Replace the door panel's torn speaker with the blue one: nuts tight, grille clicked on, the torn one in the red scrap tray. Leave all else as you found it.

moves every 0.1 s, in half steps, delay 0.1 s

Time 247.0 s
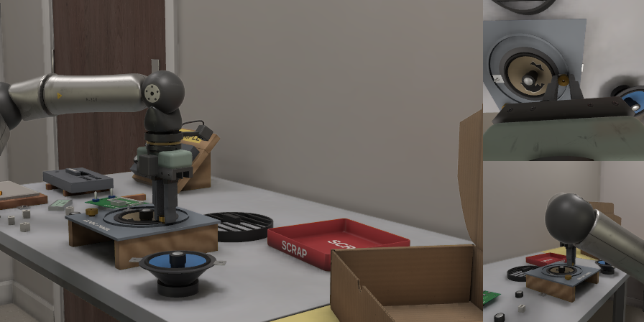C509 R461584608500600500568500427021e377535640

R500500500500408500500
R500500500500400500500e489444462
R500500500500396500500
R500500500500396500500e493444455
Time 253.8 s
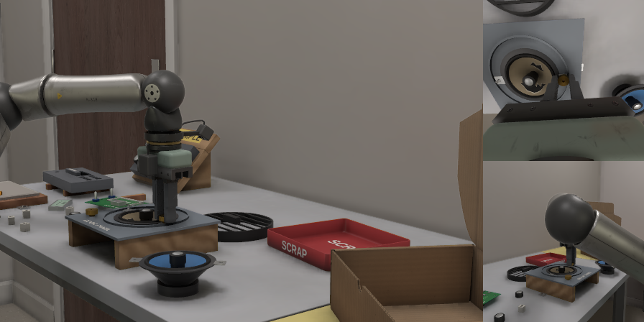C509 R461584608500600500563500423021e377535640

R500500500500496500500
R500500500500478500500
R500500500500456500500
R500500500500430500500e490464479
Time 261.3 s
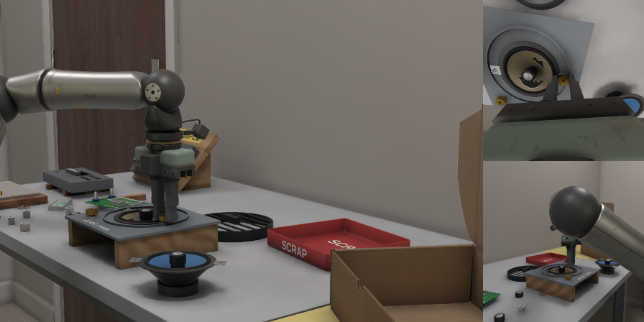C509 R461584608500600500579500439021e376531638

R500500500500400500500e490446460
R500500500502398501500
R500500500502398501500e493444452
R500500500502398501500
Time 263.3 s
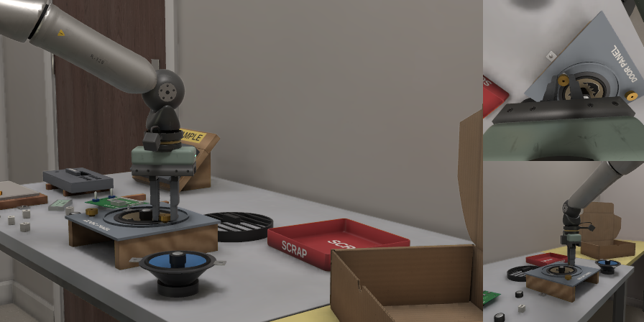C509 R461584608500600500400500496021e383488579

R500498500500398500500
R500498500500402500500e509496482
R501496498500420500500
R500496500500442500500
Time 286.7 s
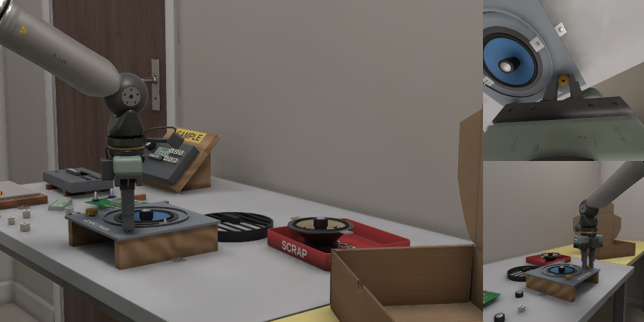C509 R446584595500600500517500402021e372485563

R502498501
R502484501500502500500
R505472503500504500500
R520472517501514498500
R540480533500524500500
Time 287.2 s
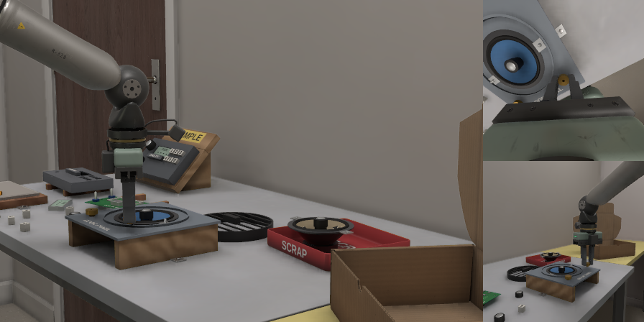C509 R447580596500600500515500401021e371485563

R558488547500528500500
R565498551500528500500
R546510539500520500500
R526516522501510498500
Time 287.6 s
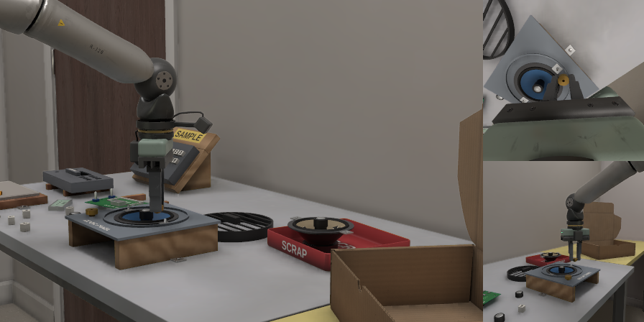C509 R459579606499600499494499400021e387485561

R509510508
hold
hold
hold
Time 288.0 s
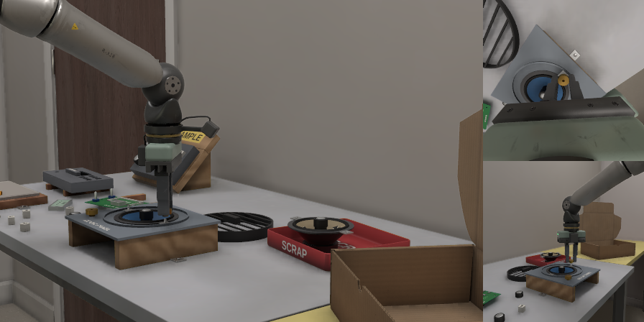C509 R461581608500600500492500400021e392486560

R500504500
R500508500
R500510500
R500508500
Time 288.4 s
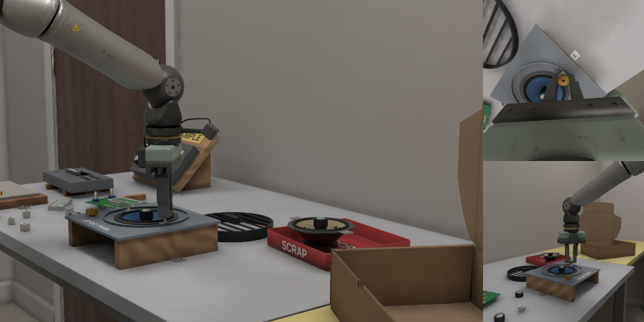C509 R461582608500600500492500400021e393486560

R500508500
R501508498
R501506498
R500504500500504500500
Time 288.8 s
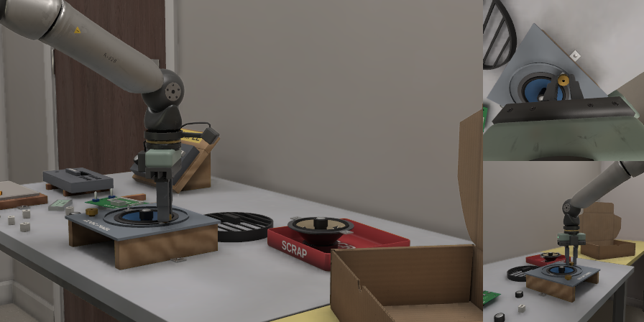C509 R461583608500600500492500400021e394486560

R500504500500522500500
R500504500500546500500
R500504500500576500500
R500504500500598500500
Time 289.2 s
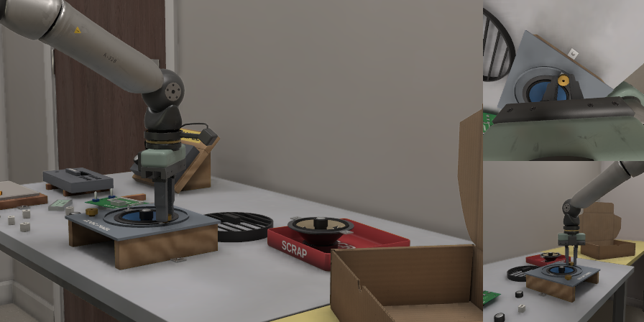C509 R461583608500600500468500405021e394486560

R500504500500606500500
R500504500500608500500
R500504500500610500500
R500504500500610500500
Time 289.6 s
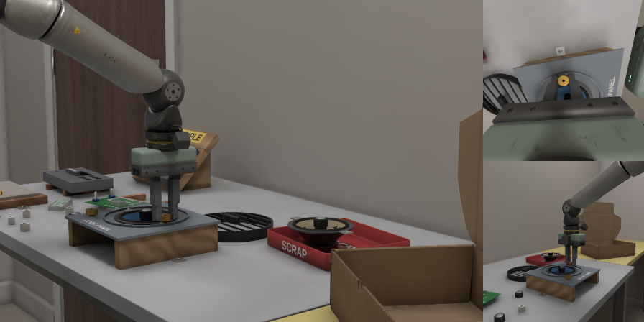C509 R461583608500600500410500457021e394486561

R500504500500608500500
R500504500500608500500
R500504500500610500500
R500504500500610500500
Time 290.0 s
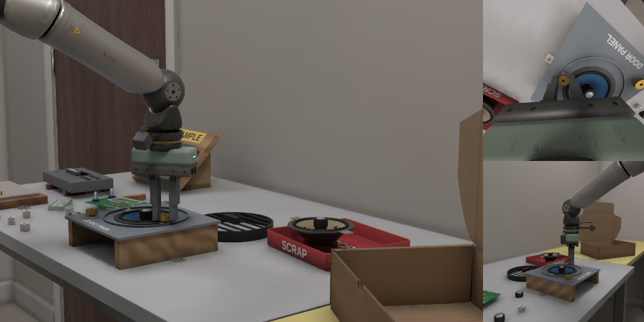C509 R461583608500600500407500536021e393486562

R500504500500608500500
R500504500500608500500
R500504500500608500500
R500504500500610500500
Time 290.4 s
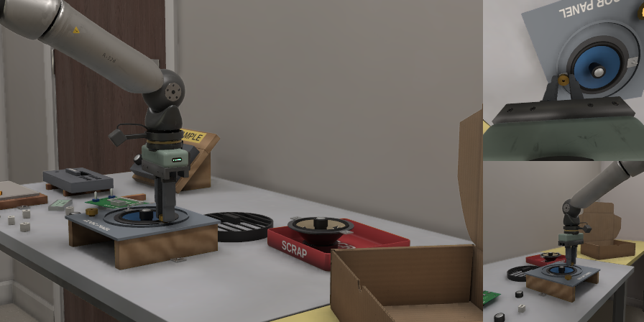C509 R461583608500600500462500592021e393486562

R500504500500610500500
R500504500500610500500
R500504500500608500500e503500495
R500504500500608500500
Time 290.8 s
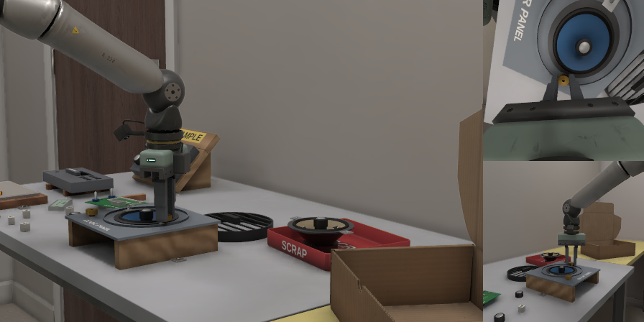C509 R461583608500600500542500591021e393486563

R500504500500608500500
R500504500500608500500
R500504500500610500500
R500504500500610500500
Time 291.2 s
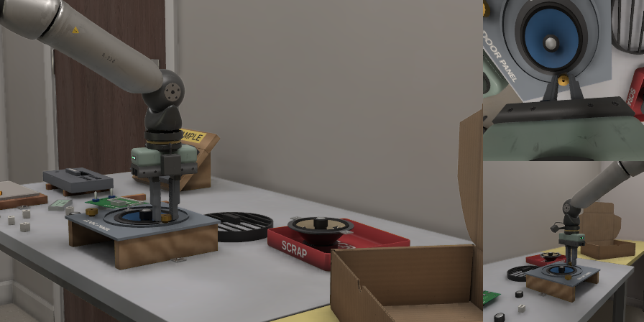C509 R461583608500600500594500533021e393486562

R500504500500610500500
R500504500500606500500
R500504500500586500500
R500504500500562500500
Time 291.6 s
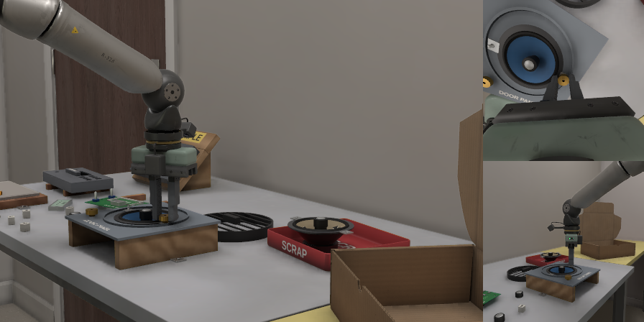C509 R461583608500600500590500456021e392486563

R500504500500534500500
R500504500500512500500
hold
hold
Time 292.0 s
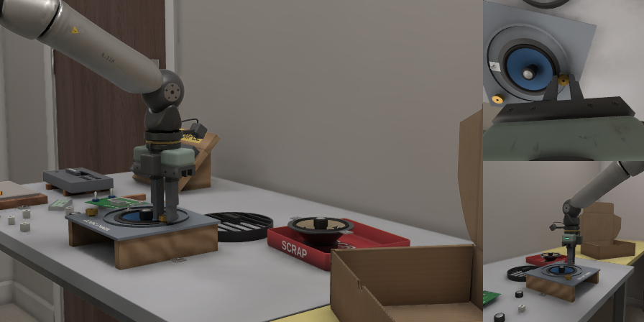C509 R461583608500600500579500438021e392486563

R500504500500500500510
hold
hold
hold
R502498501500488500500
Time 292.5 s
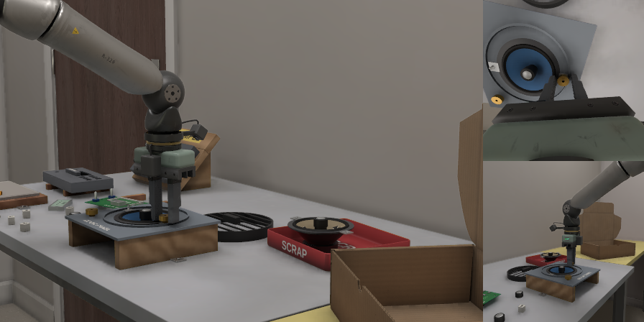C509 R461584607500600500579500438031e392486563

R502498501500468500500
R500500500500440500500
R500500500500412500500
R500500500500398500500
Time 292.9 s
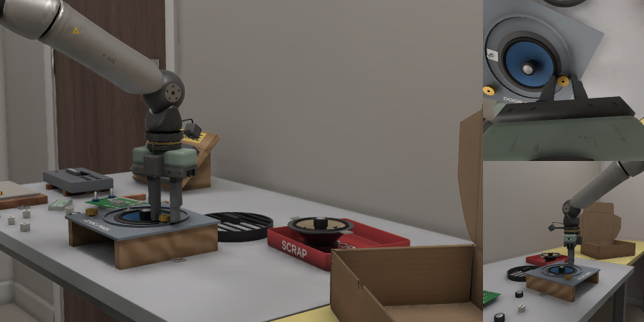C509 R461584608500600500592500460031e393486563

R500500500500394500500
R500500500500394500500
R500500500500392500500
R500500500500392500500
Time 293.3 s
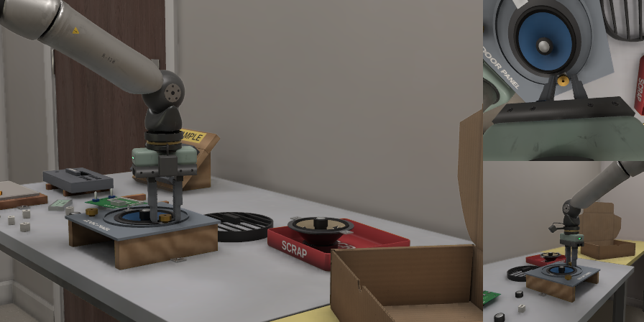C509 R461584608500600500593500536031e393486563

R500500500500392500500
R500500500500392500500
R500500500500392500500
R500500500500392500500
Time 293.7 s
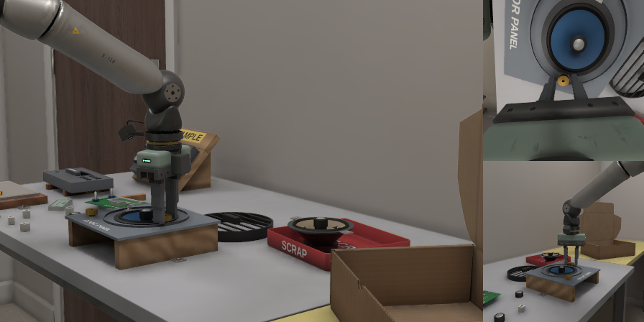C509 R461584608500600500537500593031e393486563

R500502500500392500500
R500500500500392500500e507500493
R500500500500394500500
R501500498500394500500
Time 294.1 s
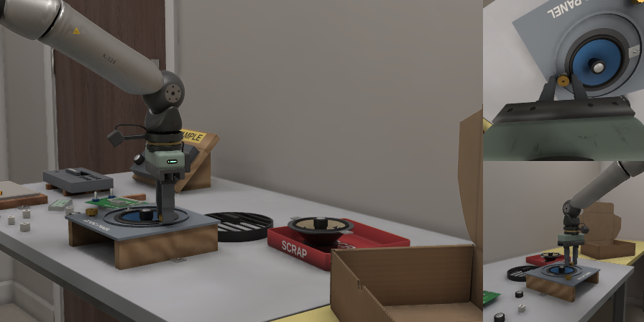C509 R461584608500600500457500590031e393486562

R499500502500392500500
R500500500500392500500
R500500500500392500500
R500500500500392500500
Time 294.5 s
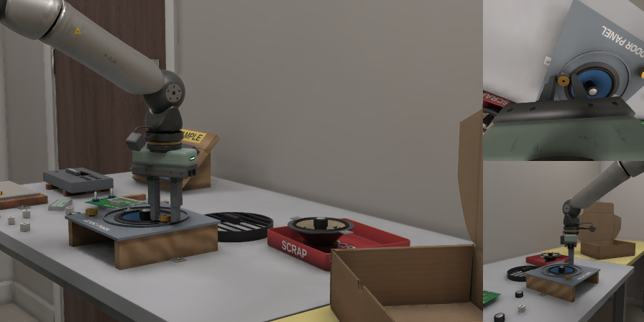C509 R461584608500600500405500531031e394486561

R500500500500392500500
R500500500500394500500
R500500500501394498500
R500500500501392498500
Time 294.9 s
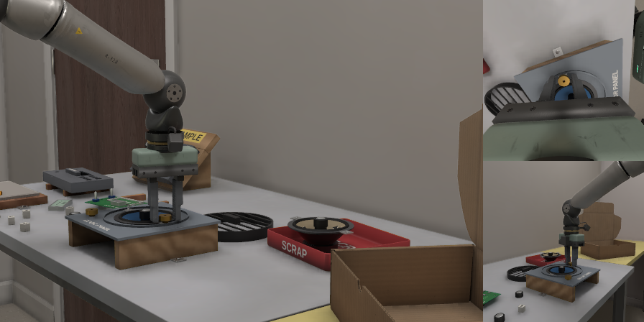C509 R461584608499600500412499452031e394486561

R500500500500392500500
R500500500500404500500
R500500500500426500500
R498500499500454500500
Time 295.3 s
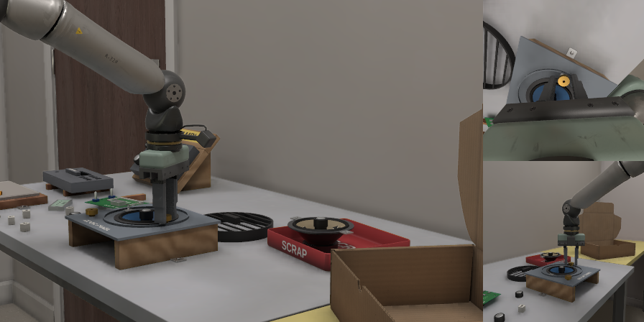C509 R461584608500600500471500404031e394486560

R500500500500480500500
R500500500
hold
R500500500500500500469
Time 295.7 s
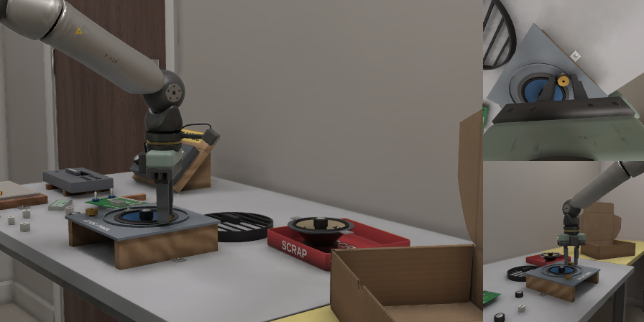C509 R461584608500600500492500400031e394486560

hold
hold
hold
R500500500500512500500
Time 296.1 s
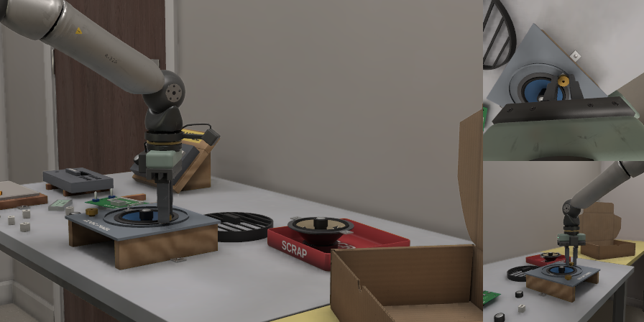C509 R461584608500600500492500400021e394486560

R500500500500534500500
R500500500500562500500
R500500500500588500500
R500500500500602500500
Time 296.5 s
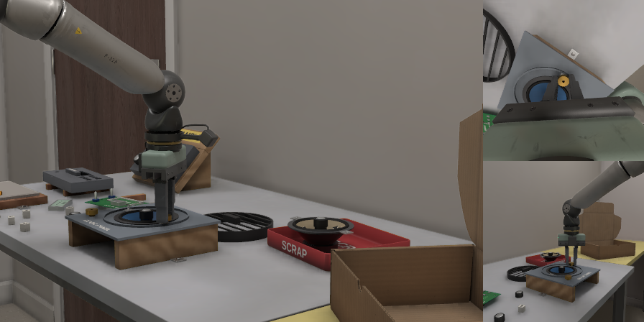C509 R461584608500600500467500406021e394486561

R500500500500606500500
R500500500500606500500
R500500500500608500500
R500500500500608500500
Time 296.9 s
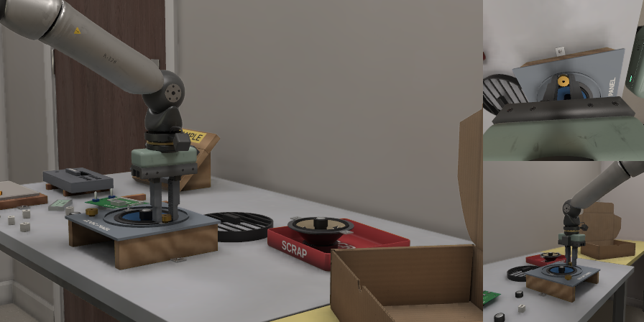C509 R461584608500600500410500457021e394486561

R500500500500608500500
R500500500500608500500
R500500500500608500500
R500500500500608500500
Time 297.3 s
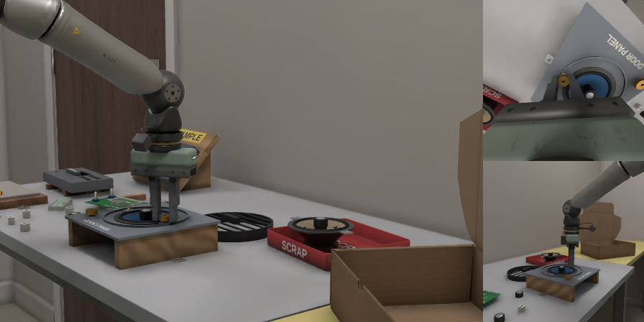C509 R461584608500600500407500536021e393486562

R500500500500608500500e505502496
R500500500500608500500
R500500500500608500500
R500500500500608500500
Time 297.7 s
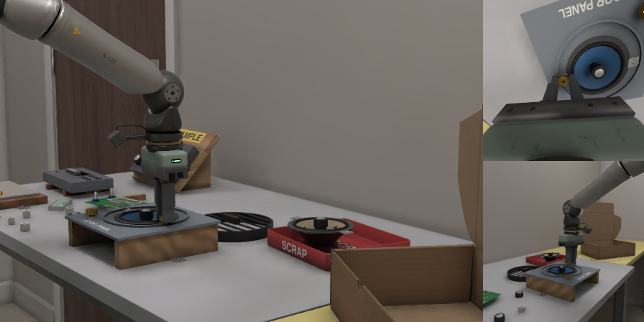C509 R461584608500600500463500593021e393486562

R500500500500606500500
R500500500500606500500
R500500500500608500500
R500500500500608500500
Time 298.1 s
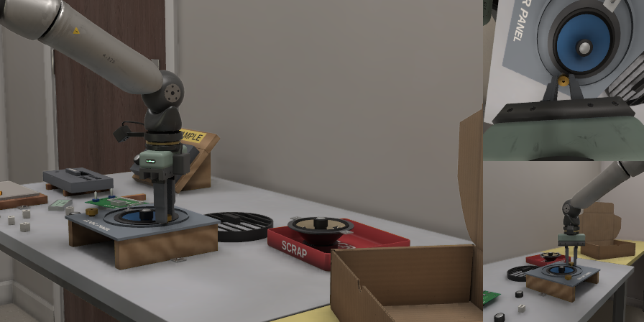C509 R461584608500600500541500591021e393486562

R500500500500608500500
R500500500500608500500
R500500500500608500500
R500500500500608500500
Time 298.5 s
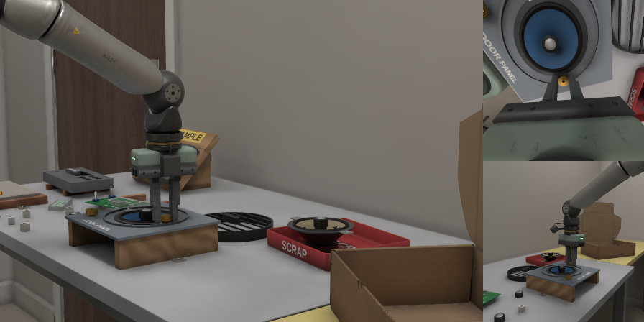C509 R461584608500600500595500532021e393486563

R500500500500608500500
R500500500500594500500
R500500500500574500500
R500500500500546500500
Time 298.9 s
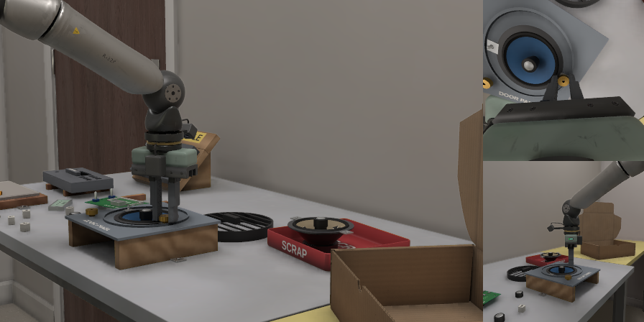C509 R461584608500600500590500456021e393486563

R500500500500520500500
hold
hold
R500500500500500500510
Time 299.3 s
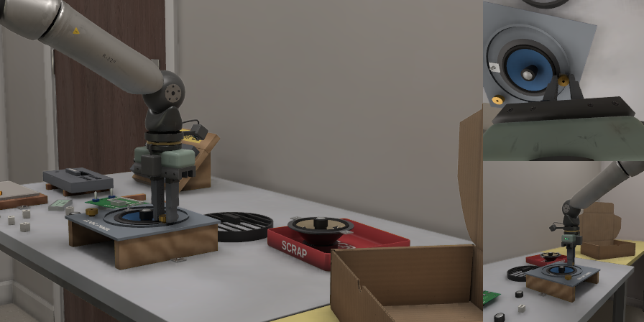C509 R461584608500600500578500438021e393486563

hold
hold
hold
R500500500500496500500
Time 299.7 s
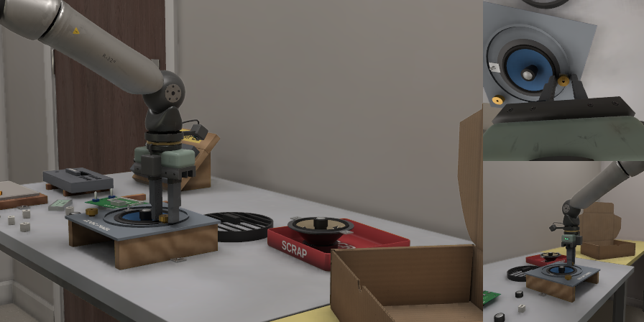C509 R461584608500600500578500438031e393486563

R500500500500478500500
R500500500500456500500
R500500500500428500500
R500500500500408500500
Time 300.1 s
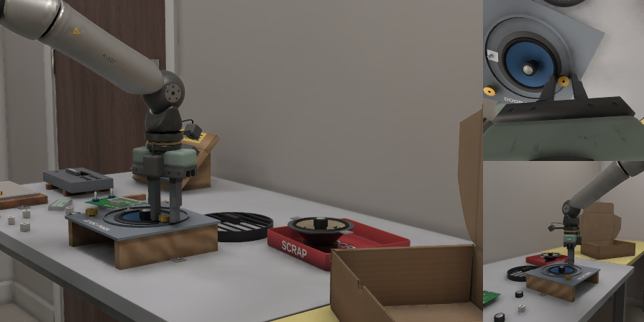C509 R461584608500600500591500459031e393486563

R500500500500400500500
R500500500500396500500
R500500500500396500500
R500500500500398500500
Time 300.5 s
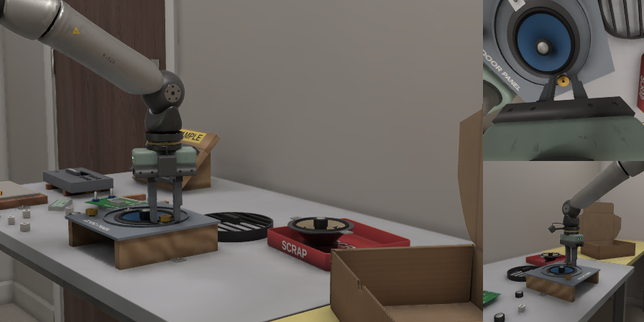C509 R461584608500600500594500533031e393486563

R500500500500398500500
R500500500500396500500
R500500500500396500500
R500500500500398500500e505500492
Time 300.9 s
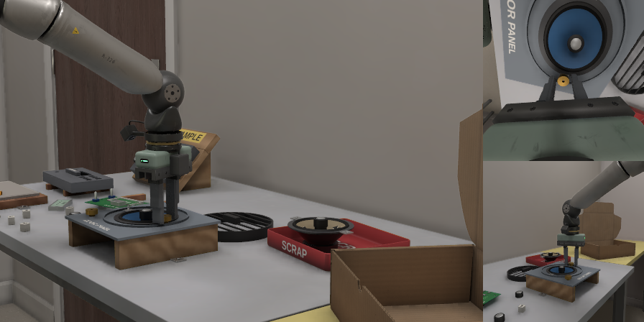C509 R461584608500600500544500590031e393486563

R500500500500398500500
R501500498500398500500
R499500502500396500500
R500500500500396500500
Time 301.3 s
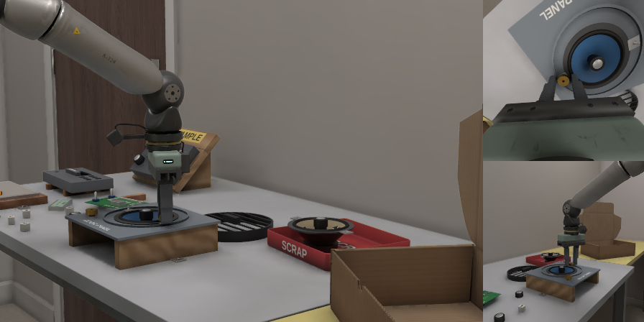C509 R461584608500600500468500595031e393486562

R500500500499398502500
R500500500500398500500
R500500500500396500500
R500500500500396500500
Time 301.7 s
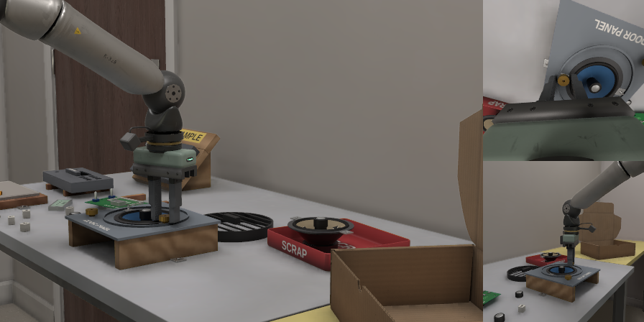C509 R461584608500600500411500545031e394486561

R500500500500398500500
R500500500500398500500
R500500500500396500500
R500500500500396500500
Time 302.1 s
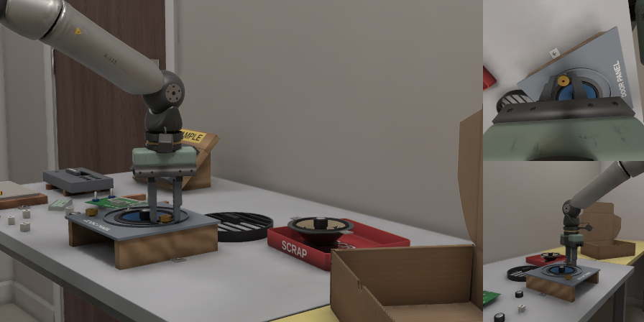C509 R461584608500600500405500469031e394486561

R500500500500398500500
R500500500500398500500
R501500498500396500500
R500500500501400498500
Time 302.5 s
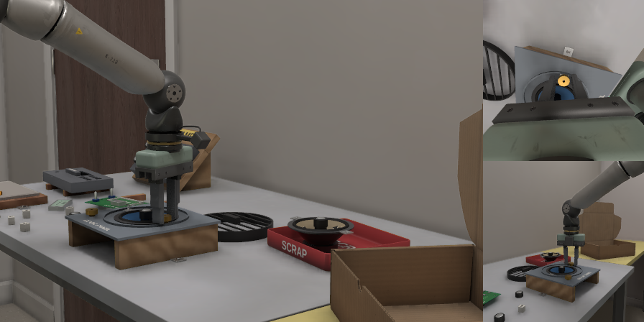C509 R461584608500600500454500411031e394487561

R500500500500418500500
R500500500500442500500
R500500500500470500500
R500500500500490500500
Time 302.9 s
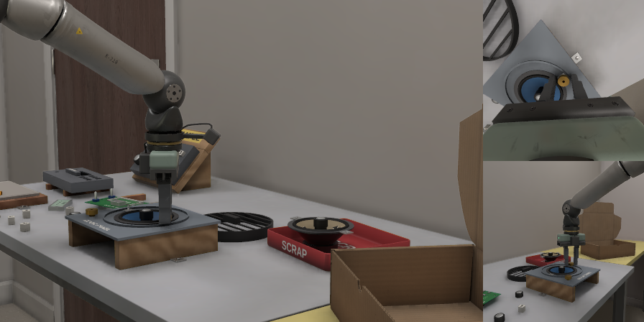C509 R461584608500600500507500400031e395487560

R500500500
R500500500500500500469
hold
hold
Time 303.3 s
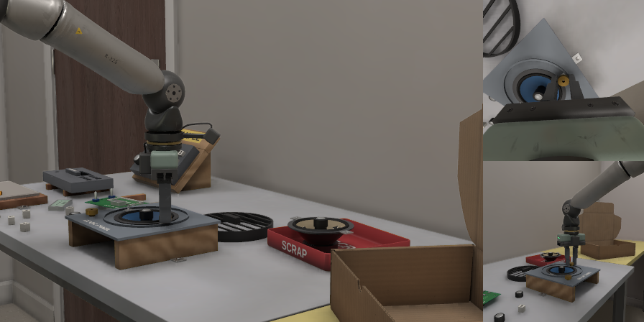C509 R461584608500600500509500400021e394487560

hold
R500500500500504500500
R500500500500524500500
R500500500500548500500
R500500500500574500500
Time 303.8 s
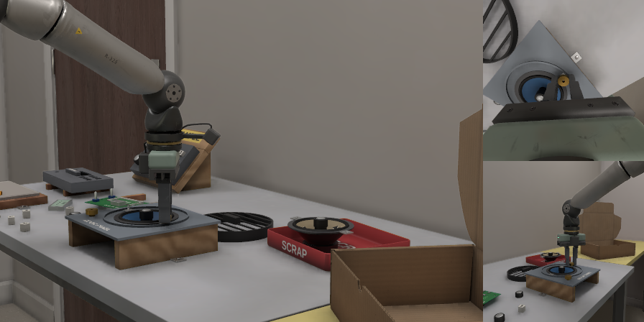C509 R461584608500600500496500400021e394487560

R500500500500596500500e500500496
R500500500500606500500
R500500500500606500500
R500500500500608500500
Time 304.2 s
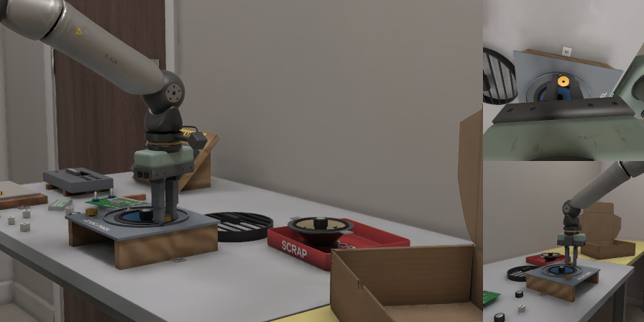C509 R461584608500600500431500427021e394487560

R500500500500608500500
R500500500500608500500
R500500500500606500500
R500500500500606500500
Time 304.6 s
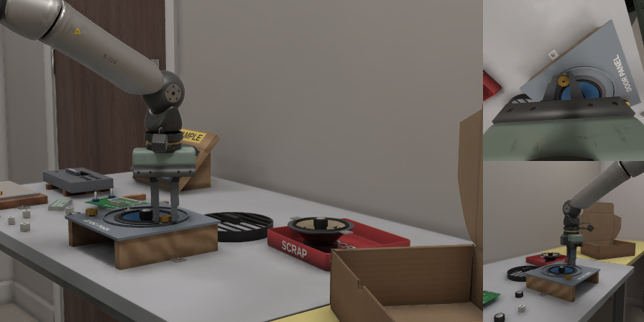C509 R461584607500600500400500500021e394486561

R500500500500608500500
R500500500500608500500
R502500501500608500500
R502500501500608500500
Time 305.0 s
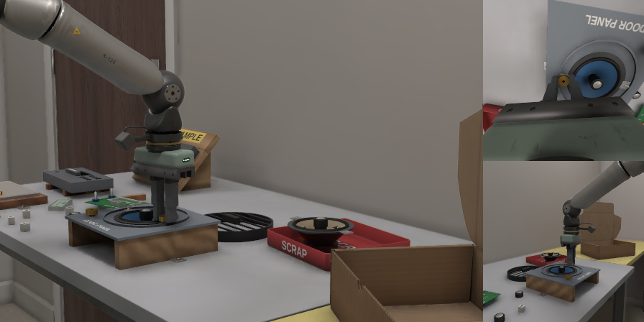C509 R461584608500600500431500573021e393486562

R502500501500608500500
R502500501500606500500
R502498501500608500500
R502498501500608500500
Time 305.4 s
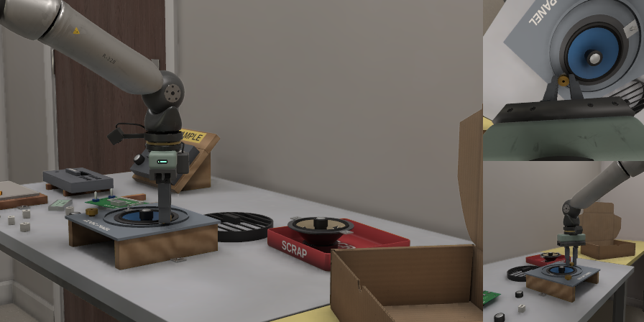C509 R461584608500600500505500600021e393486562

R502498501500608500500
R500498500501608498500
R500498500501608498500
R500498500500608500500
